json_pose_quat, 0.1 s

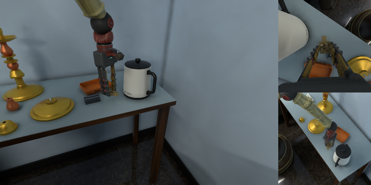R 741 -66 66, -1 -5 -100, -98 20 0, 39. Camera 249 -403 396, 80 31 -51, 38 -92 4
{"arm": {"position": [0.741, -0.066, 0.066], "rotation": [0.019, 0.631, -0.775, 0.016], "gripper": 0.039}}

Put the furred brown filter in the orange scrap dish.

{"arm": {"position": [0.764, -0.022, 0.076], "rotation": [0.020, 0.594, -0.804, 0.015], "gripper": 0.035}}
